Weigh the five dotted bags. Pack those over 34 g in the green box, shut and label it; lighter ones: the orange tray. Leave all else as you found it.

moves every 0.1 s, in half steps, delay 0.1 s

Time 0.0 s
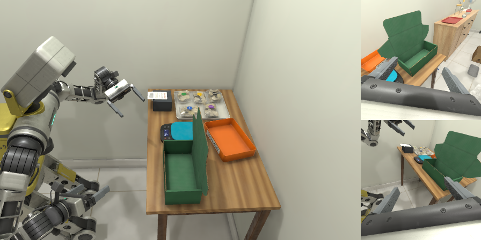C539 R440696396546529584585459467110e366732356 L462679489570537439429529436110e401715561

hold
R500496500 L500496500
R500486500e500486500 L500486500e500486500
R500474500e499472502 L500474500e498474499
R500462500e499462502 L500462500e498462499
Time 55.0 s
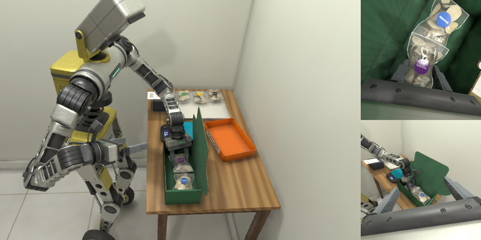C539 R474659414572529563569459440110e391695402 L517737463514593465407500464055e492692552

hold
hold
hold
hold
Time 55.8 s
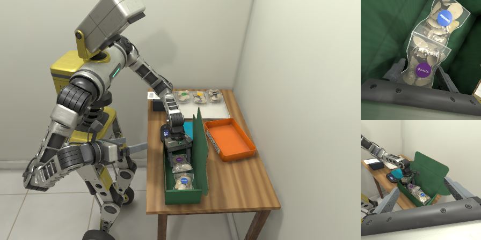C539 R474659414572529563569459440110e391695402 L517738463514593465407500464075e491692552

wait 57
L500494500
L498462499e505494496
L497426500e514486495
L496404499
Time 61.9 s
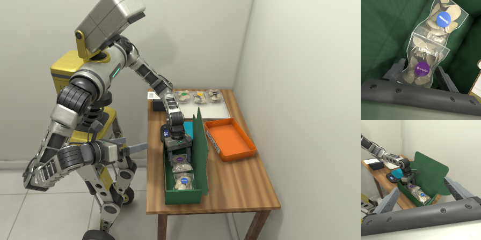C539 R474659414572529563569459440110e391695402 L517735462514593465407500464075e492692551

L490396500
L483394500
L478398506
L477402525497502500500
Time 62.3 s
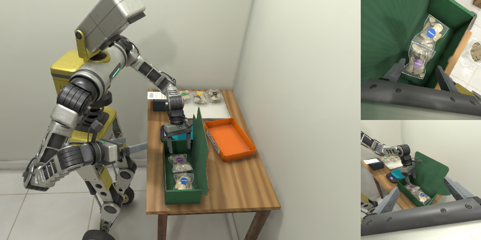C539 R474659414572529563569459440110e391695402 L515712463514592465407500464075e497686549

L479408545493502500500
L484414558490502497500e522466551
L485418564490504497500e526450566
L487420568491504498500e521446573
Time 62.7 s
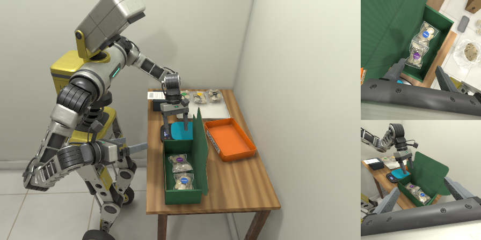C539 R474659414572529563569459440110e391695402 L510692471515590460406500465075e502679555

L488420570488502499500e510452574
L489422572488502499500e504448582
L491426576488504499500e494452582
L493430580488504499500e480466585
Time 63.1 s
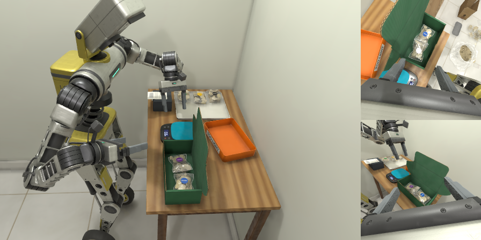C539 R474659414572529563569459440110e391695402 L507674486516587452406499467075e505668571

L494438585488506499500
L498450590488506499500
L502466598488506499500
L507488602491508498500
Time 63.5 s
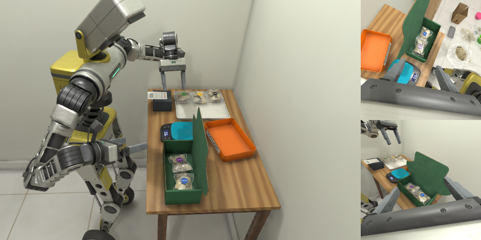C539 R474659414572529563569459440110e391695402 L506661505515582445404498471075e498662591

L512506598494508498500
L513518577496506499500
L512526554497504498500e412466562
L512528544498504499500e422448552
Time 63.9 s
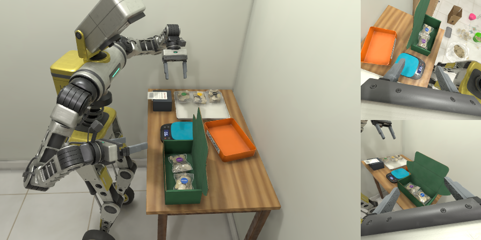C539 R474659414572529563569459440110e391695402 L508660525513578439403497476075e476660611

L512528544498504499500e436470532
L514536545500504497500e454512511
L514546548501504498500
L516552552501504498500
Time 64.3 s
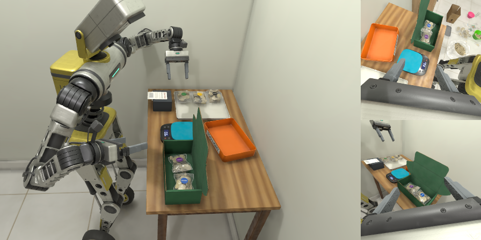C539 R474659414572529563569459440110e391695402 L511667535512577438402499479075e462655619

L518560560502506497500
L520570570504506498500
L522574578506506499500
L519572581508506499500
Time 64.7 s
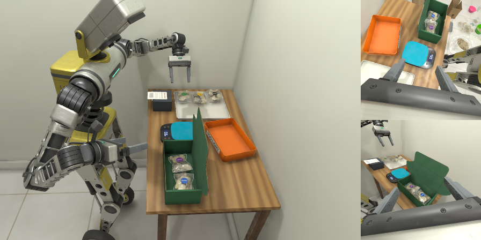C539 R474659414572529563569459440110e391695402 L515680548511578438401501483075e454669616

L520568584510504500500
L520564587514504501515
L518560593519504501500
L515554598520504503500
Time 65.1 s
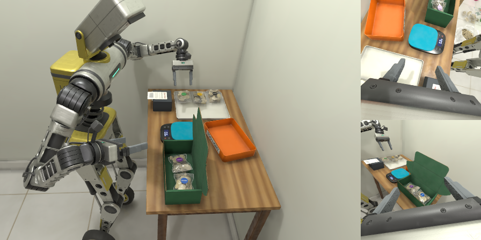C539 R474659414572529563569459440110e391695402 L519695567509582443401502487083e448673615

L513550600524502505500
L511548600526500505500
L510552594526500505500
L508556583523500502500
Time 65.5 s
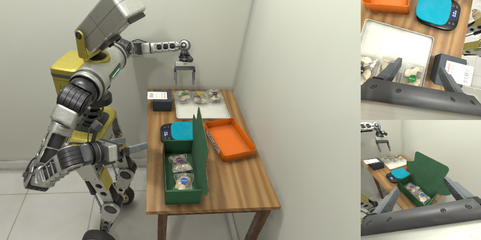C539 R474659414572529563569459440110e391695402 L522707589505590458401501489090e448669617

L507552558516500502500
L505544531509500502500
L503524512506500499500
L500508503
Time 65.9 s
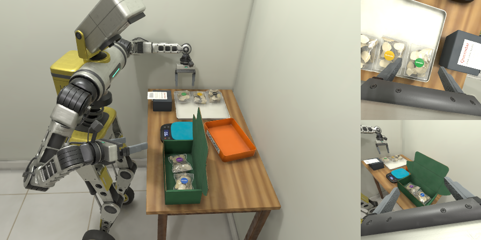C539 R474659414572529563569459440110e391695402 L523718602503595469401500490090e449667618

hold
hold
L499524494
L499548492
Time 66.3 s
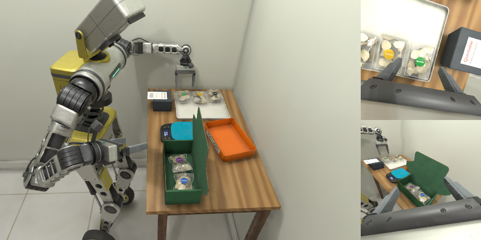C539 R474659414572529563569459440110e391695402 L523719602504595470401500490090e449667618

L498560493
L500560497
L501548498
L500536500
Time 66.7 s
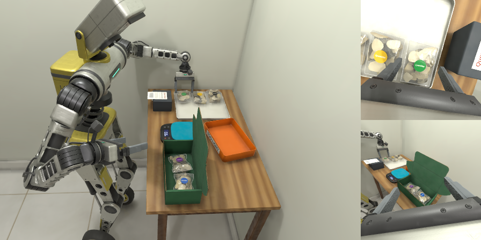C539 R474659414572529563569459440110e391695402 L523731601503595470401500490090e449671616

L500524500
L500518500
L500516500
L500514500
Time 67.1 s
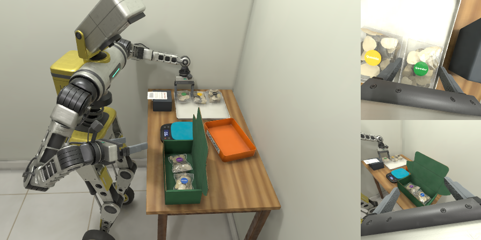C539 R474659414572529563569459440110e391695402 L523737601504595470401500490090e450674615

L500508500
hold
hold
L500502500500500500468
hold
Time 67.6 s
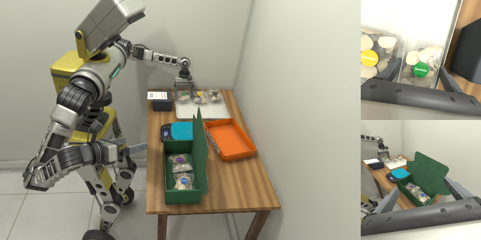C539 R474659414572529563569459440110e391695402 L523739601503595470401500489090e450674614

hold
hold
hold
hold
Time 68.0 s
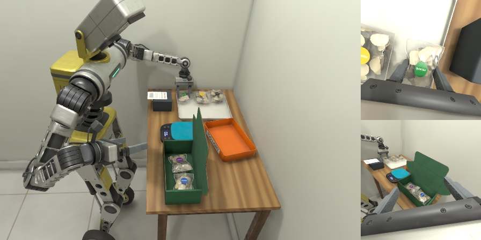C539 R474659414572529563569459440110e391695402 L523739601503595470401500489059e450674614

hold
hold
hold
hold
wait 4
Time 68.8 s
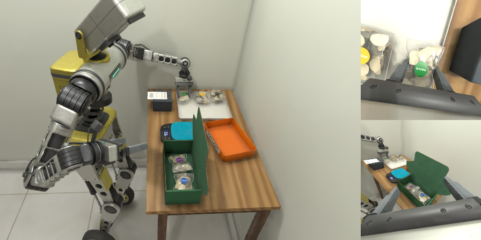C539 R474659414572529563569459440110e391695402 L523739601503595470401500489059e450674614

hold
hold
hold
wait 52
Le497516490
